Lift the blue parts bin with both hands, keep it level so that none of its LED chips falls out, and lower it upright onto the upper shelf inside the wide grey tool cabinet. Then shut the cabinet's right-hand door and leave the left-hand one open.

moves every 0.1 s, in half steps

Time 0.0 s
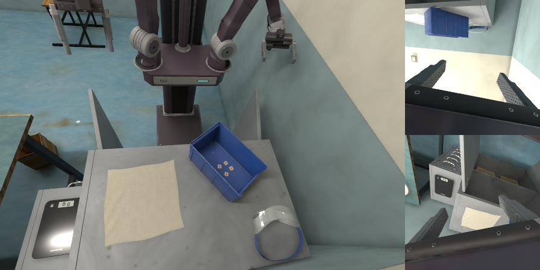C559 R431599373505590458576524560110e462560450 L603611412487508401598483486110e568562464

R500500498 L500500498
R500494498 L500494498
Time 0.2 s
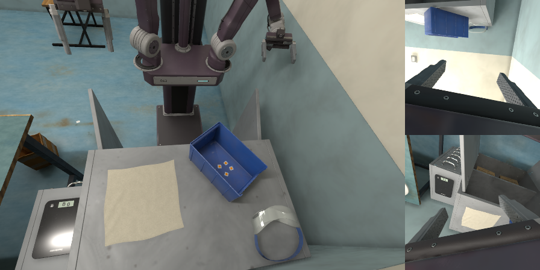C559 R431599373505590458576524560110e462560450 L604611412487508401598483486110e568562464

R500480500e500482500 L500480498e498482500
R498464500e500464500 L498462498e498464500
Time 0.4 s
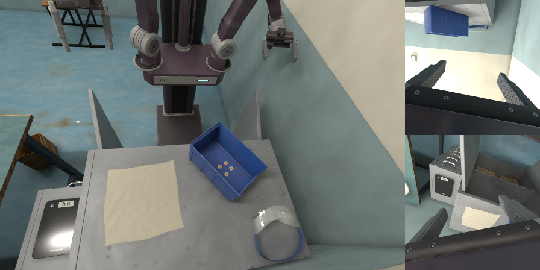C559 R432596373505590458576524560110e462559449 L604608412487508401598483486110e568561463

R498454498e500454500 L498452500e500454500
R500454498e500456498 L500454500e500456500
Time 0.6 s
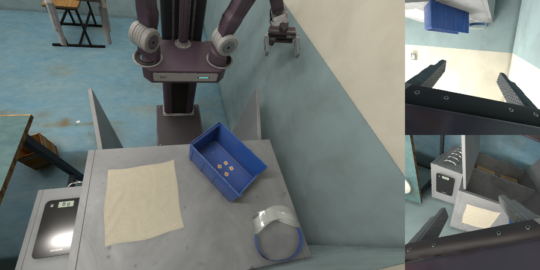C559 R431591373505590458576524560110e462554449 L603602412487508401598483486110e567556463

R500460498e500458500 L500460498e502458502
R500474498e502466502 L500474498e506468501
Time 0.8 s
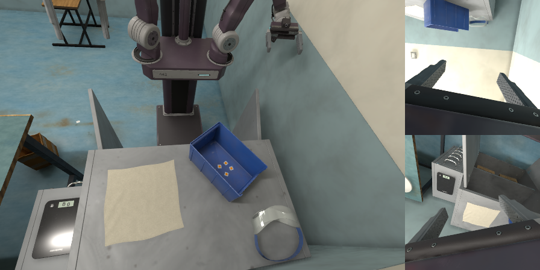C559 R431588373505590458576524560110e462549449 L603599412487508401598483486110e567551463

hold
hold
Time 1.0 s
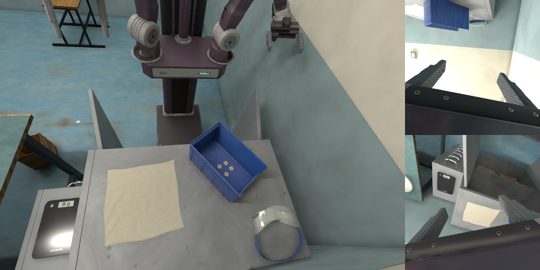C559 R431586373505590458576524560110e462547450 L604598412487508401598483486110e568549464

hold
hold
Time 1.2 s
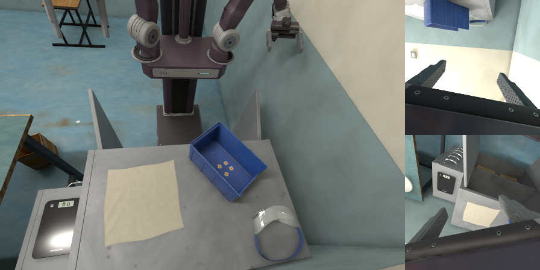C559 R431586373505590458576524560110e462547450 L604598412487508401598483486110e568549464

hold
R508502487499488504500 L494502487505506493500
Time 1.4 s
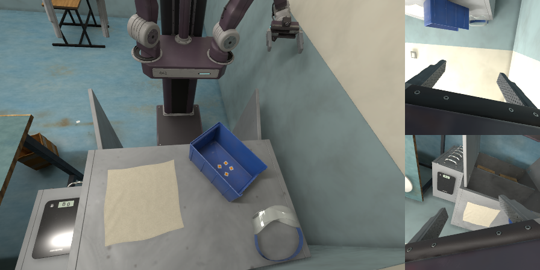C559 R432586373505590458575524561110e462547450 L603598412487509401597483486110e568549464

R518506475497476507500 L487504474510512486500
R527508467497468509500 L482506465513516482500
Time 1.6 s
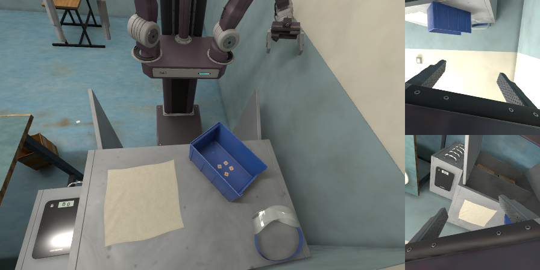C559 R434587370507590457568527568110e462547449 L602599409482514403595478480110e567549462

R531508464496464511500 L479506461515518479500
R534508464494462511500 L478504463514518477500
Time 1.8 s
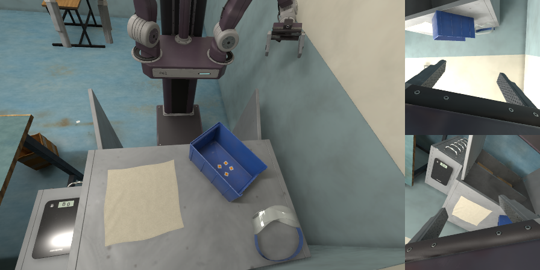C559 R437588366509590457557531576110e460547448 L600599405477521405592472472110e565548460

R534508464494462511500 L478504465512518478500
R535508466494462511500 L478506465512518478500
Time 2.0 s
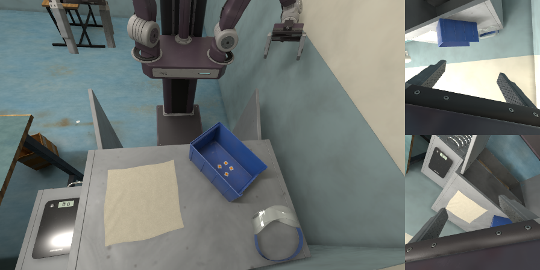C559 R441589362511589457544535583110e459547447 L597600401473527408587466464110e563548459

R537508465493462509500 L478506465512518478500
R537510465493464509500 L478504465512518478500
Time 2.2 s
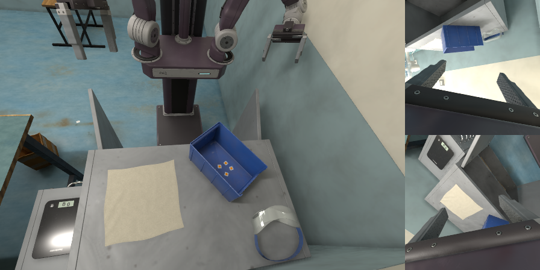C559 R445590359514589456531538587110e459547446 L595601397469534411581461457110e561548457

R537508467494464511500 L478506465512518478500
R537508467494462511500 L478506465512518476500
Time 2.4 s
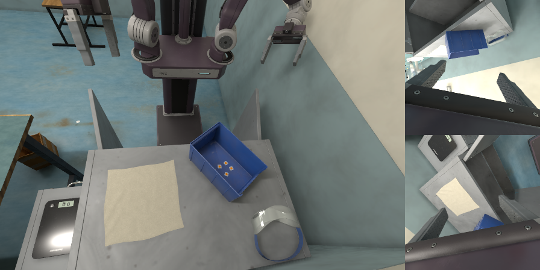C559 R448591356515589456521540589110e458547444 L593601394467539414576458451110e559547456

R537510467494462511500 L478506467510518476500
R537510467494464511500 L478506467510518478500
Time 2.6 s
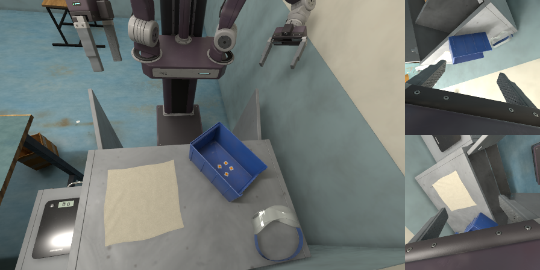C559 R453592352518589457503543590110e457547441 L590602390464547419567453443110e557547456

R539510469492464512494 L478508467510518478494
R539512469492462512500 L478508467510518476500
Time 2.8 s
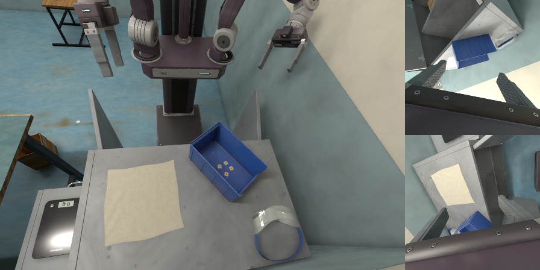C559 R458594349519588457489545588104e457547439 L588603386463553424559450436104e556547455

R539512469493464509492 L476508467510518476490
R539512469493464509500 L476508467510518476500
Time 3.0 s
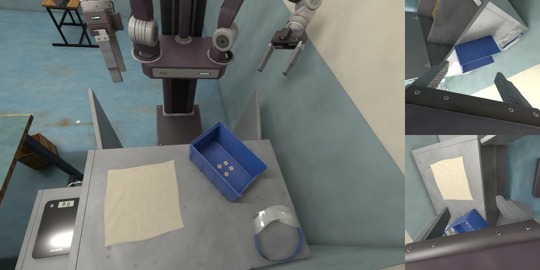C559 R461595346521588458479546586099e456547436 L586604384463558428552448432099e555547455

R539514469492464512496 L477508469510518476496
R540514471492464512500 L479510469510518476500
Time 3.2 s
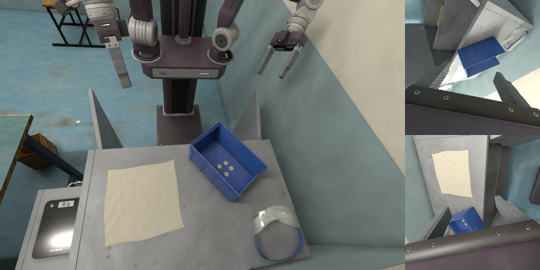C559 R466597342523588459462547580095e456547433 L583605379464566434540447425095e554547455

R540514471492462512495 L479510469510518476495
R540514471492462512500 L477510469510516476500
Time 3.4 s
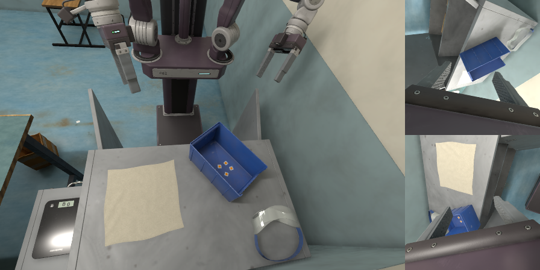C559 R469598340524588459452548574090e456548430 L582606377465570438532447422090e554547454

R540518473492464512495 L477510469510516476495
R540518473492464512500 L477510469508518476500
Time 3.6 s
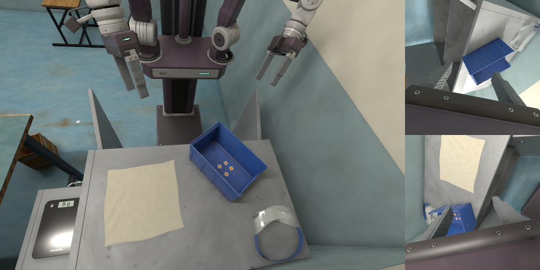C559 R474600337526588460441547565085e457548427 L579608373468576443523447418085e554547454

R540516473492464512496 L477510469508518476495
R542516475490464512500 L477510469508518474500
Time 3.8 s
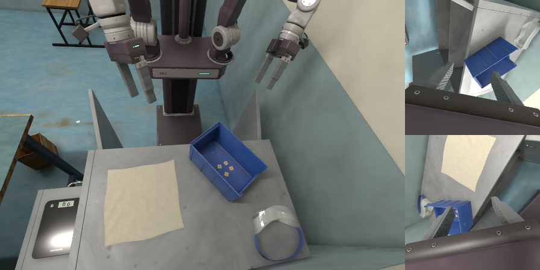C559 R479602333527588462428545553081e458549423 L576609369472581449510449414080e554547453

R542518475490464512495 L477510469506518475496
R542518475490464512500 L475510470506518475500
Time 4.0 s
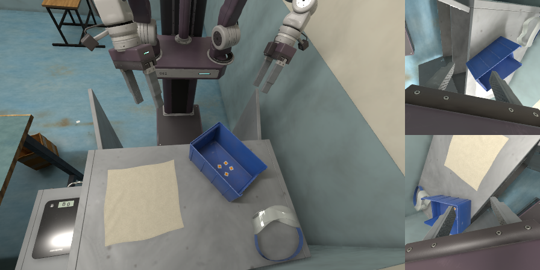C559 R484604330528588462420543541076e459550420 L574611366477585452499451413076e554547451

R543518477492464512495 L475510470506518475495
R543518479490464512500 L475510470506518475500
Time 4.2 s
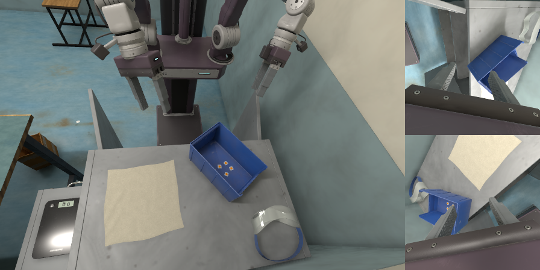C559 R488606327529588463413540529071e460552416 L571612362482588456489454412071e554547449

R541518479490464512496 L475510470504518475495
R541518479490464512500 L475512470504518477500
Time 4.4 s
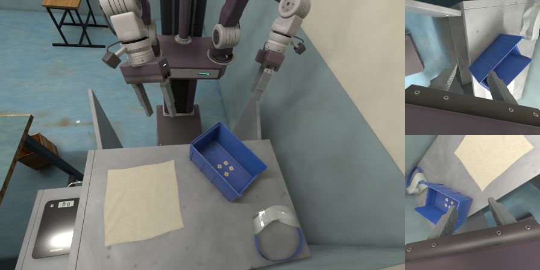C559 R493609325530589464408537515067e462553413 L568613359488590459479457412066e554548447

R541520479489464510495 L475514470504518475496
R541520479489464510500 L473514472506518475500
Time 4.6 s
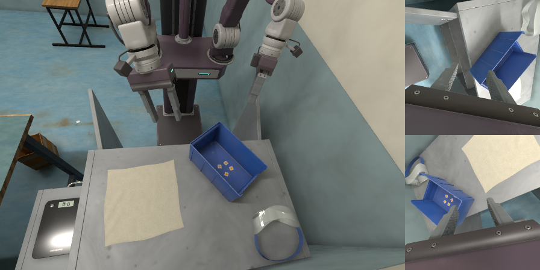C559 R497611323531588465406534502062e463555410 L566615355493592461469461413062e554548444

R543520479488464512495 L473514470504518475495
R541520481488464512500 L473516472504518475500
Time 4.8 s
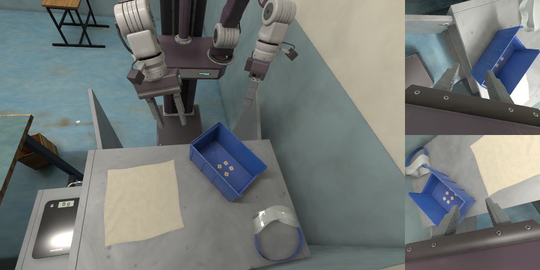C559 R502613320531589466405529487057e465557406 L563617352500593463460466415057e553549441

R542520483488464510496 L475516472504518475495
R542520483488466510500 L473516474504518475500
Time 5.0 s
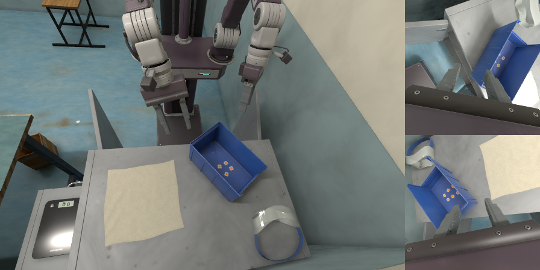C559 R506616318533588466407524474053e467559403 L560619349506593465452472417052e552550437

R542522483488466512497 L473516474504518475500
R542522483488464512500 L473518472504518473500
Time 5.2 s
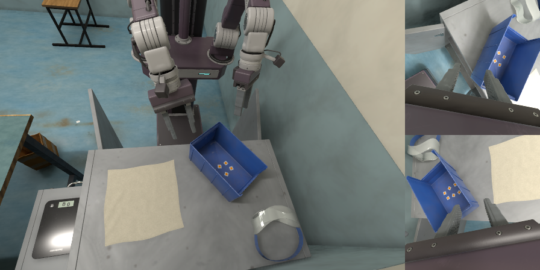C559 R511618316532589467410518461050e470562401 L558621346513593466444479420052e550551433

R542522483488464510500 L473518472504518473500
R540524483488464510500 L471518472504518473500
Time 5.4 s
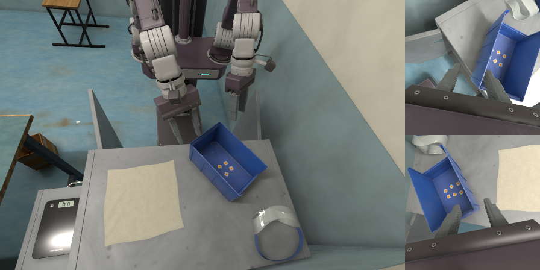C559 R515621314533588467415513449050e472565398 L555623343520592467437486424052e548552429

R540524485488466510500 L471516472502516475497
R537522490488470510500 L474512476500516478500
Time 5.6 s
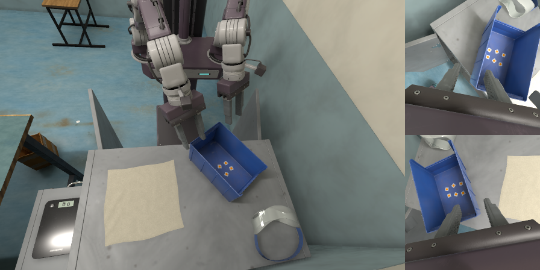C559 R519624312534588468422507438050e474568395 L552624339526590466432493427049e545554426

R531516493489474508500 L476508480499514482500
R518508497 L486504490498508488500
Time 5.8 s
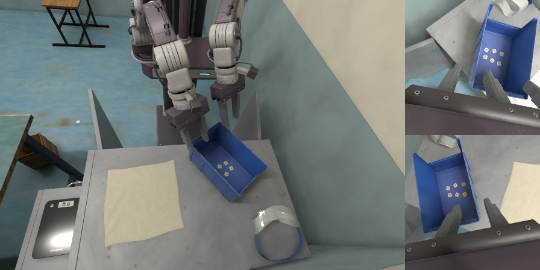C559 R522625311534588468427503432050e476570393 L550625337530589465428497431049e543555423

R506502501498496500500
R500498502
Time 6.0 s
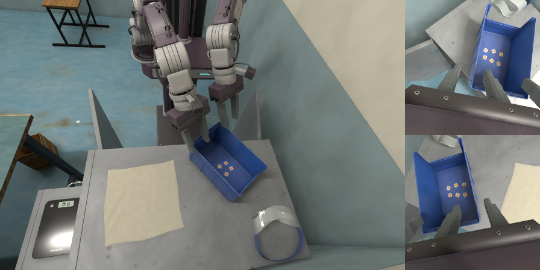C559 R523626311534588468428503431050e476570393 L549626337531588464428498431049e542556423

R500498502500500500500 L500498502
hold
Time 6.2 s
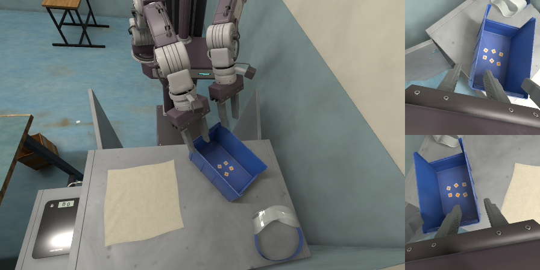C559 R523626311534588468428503431050e476570393 L549625337531588464428497431049e542556423

hold
R498498502
hold
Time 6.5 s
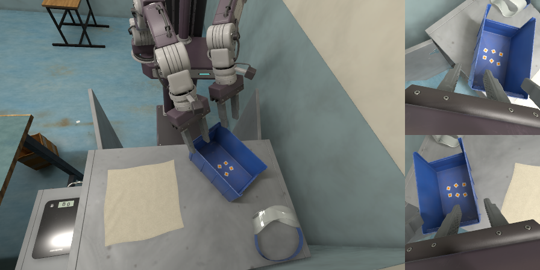C559 R523626311534588468428503431050e476571393 L549626337531588464428497431049e542556423

hold
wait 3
R501496504 L499498504
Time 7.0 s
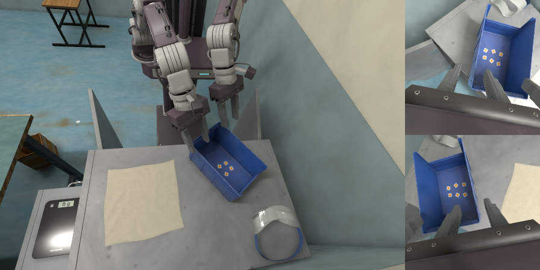C559 R523626311534588468428503431050e476570393 L549626337531588464428497431049e542556423

hold
hold
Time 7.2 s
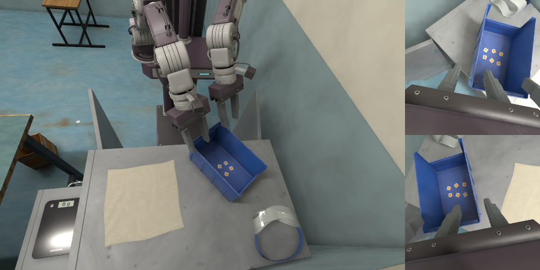C559 R523625312534588468428503431050e476570393 L549625337531588464428497431049e542555423

hold
R498498502 L500498502
hold
R500510498500500500495 L499510496500500500496
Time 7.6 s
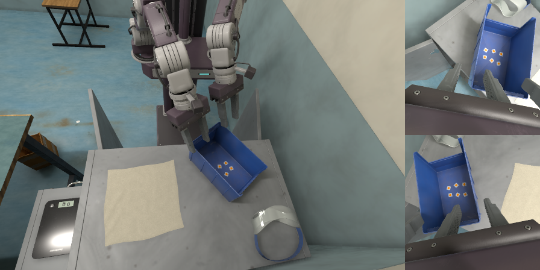C559 R522625312534588468428503431050e476570393 L549625337531588464428497431049e542555423

R498534488 L498534486
R505558479500500500494 L504556477500500500491
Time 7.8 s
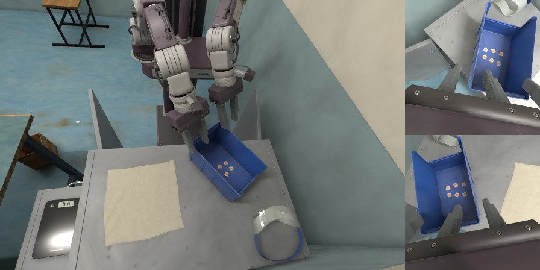C559 R522628310534588468428503431045e477572392 L549629336531588464428497431045e542557421

R516572475 L516570473
R526570475498500500496 L522570472500500500496
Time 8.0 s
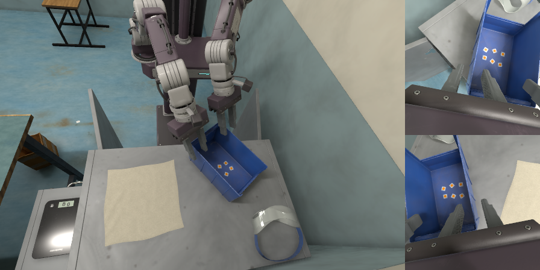C559 R523634308534588468428503431039e478576389 L550634334531588465428498431040e542559417

R527560479 L523562478
R522548484 L517548483498500500497
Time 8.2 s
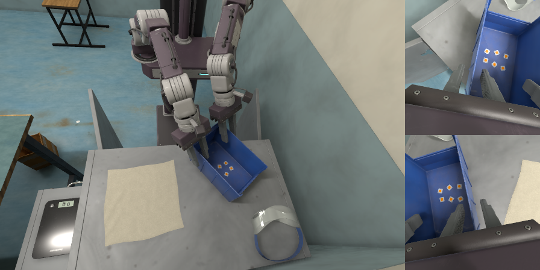C559 R526642305534588468428503431035e480580386 L552642330531588465428498431036e542562414

R514538487 L514538487
R509526492 L509526490
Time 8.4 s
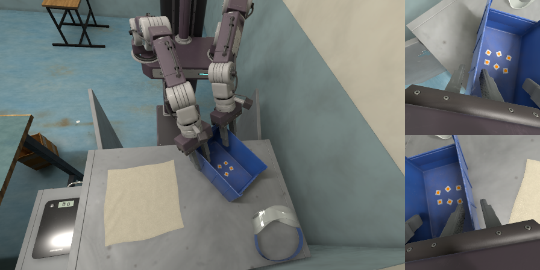C559 R528647304534588468428503431035e481584385 L554647329531588465428497431033e543564411

hold
R500500502500500500497
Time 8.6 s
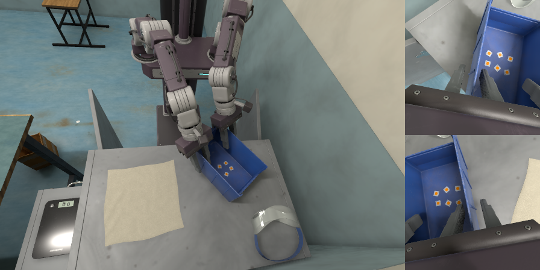C559 R529650303534588468428503431035e482585384 L555649327531588464428497431033e543564410

hold
R498498502500500500467 L501498504500500500467
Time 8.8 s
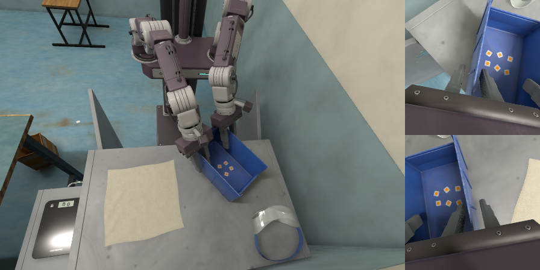C559 R529649303534588468428503431032e482585384 L555649328531588464428497431033e543564410

L500498502
hold
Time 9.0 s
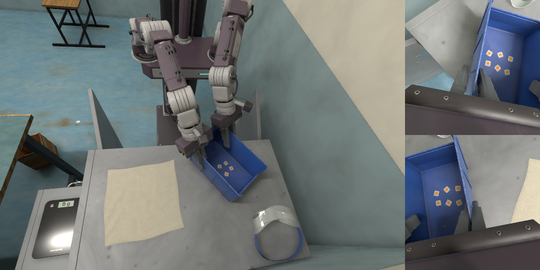C559 R529649303534588468428502431003e482585384 L555649328531588464428497431007e543564410

hold
hold
hold
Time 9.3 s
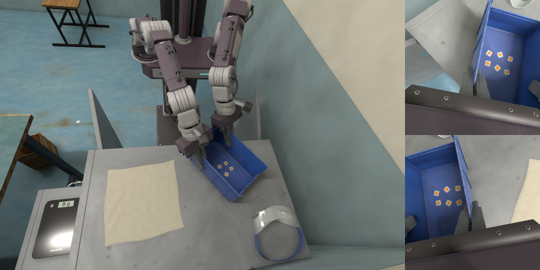C559 R529649303534588468428502431003e482585384 L555649327531588464428498431003e543564410

R497482505 L499480504
R495464509500502500500 L497464509500502500500
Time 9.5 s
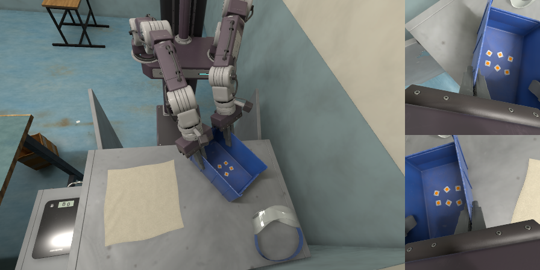C559 R529648303534588468428503431003e482585384 L555648328531588465428498431003e543564411

R486462527500506500500 L491462522498506500500
R478472548500512498500 L486474539498510500500
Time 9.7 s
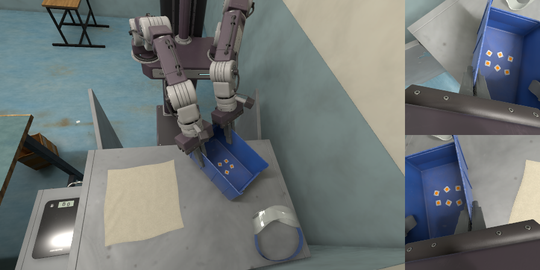C559 R528645305533589467427502432003e481580386 L554645329530588464426498432003e543562413

R469482566500516498500 L481484554498514500500
R464492575500518498500 L478490561500516500500
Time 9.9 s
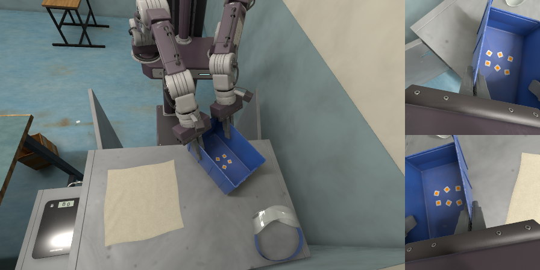C559 R526643309532588465424502435003e479571393 L553643332529588463424497435003e543558418

R460496586502522500500 L474496565500520500500
R455498593502524500500 L473498569500524500500
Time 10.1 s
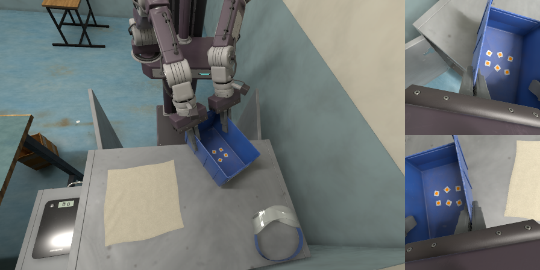C559 R521643320529588462419502442003e476563401 L550643341526588460419497442003e544555424

R454498601502528500500 L472498574500526500500
R453498607502528500500 L471496578500528500500
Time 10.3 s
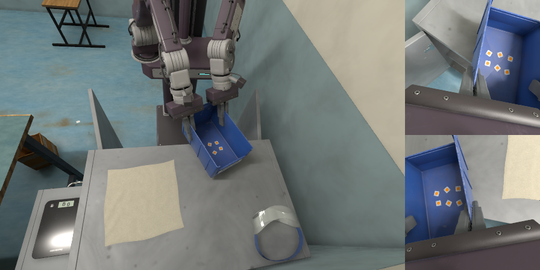C559 R516643330526588460414502450003e473557410 L547643348522588458413497450003e544552431

R453498609502530500500 L471496578500528500500
R455498609504530499500 L470498576500528500500
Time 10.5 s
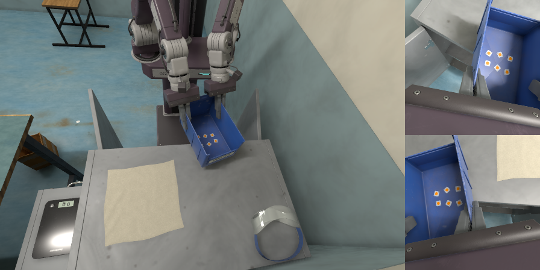C559 R511643341521588457409502459003e470552420 L544643356517588456409497459003e545549439

R455500609504528499500 L468498574500528500500
R457500607504528499500 L466498575500526500500
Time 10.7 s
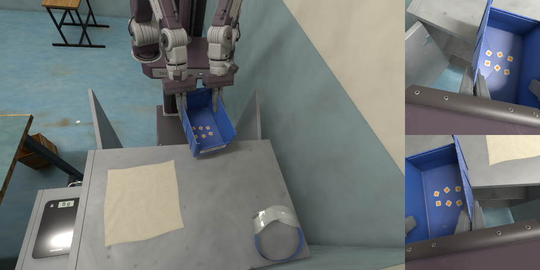C559 R506643352517588455405502468003e466549428 L541643364513588455405497469003e547548446

R458500602504524499500 L466498573500524500500
R463500591504520499500 L469498566500520500500
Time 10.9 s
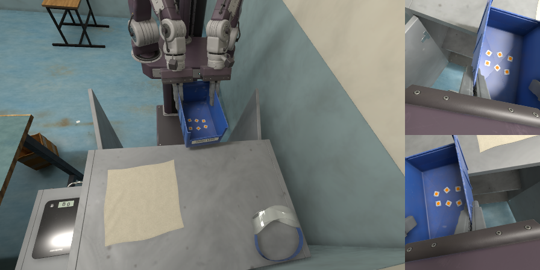C559 R502643363513588454403502477003e462547437 L537643371509588454403498477003e548547452

R471500572504516499500 L474498553500514500500
R480500552502512500500 L482500538500510500500
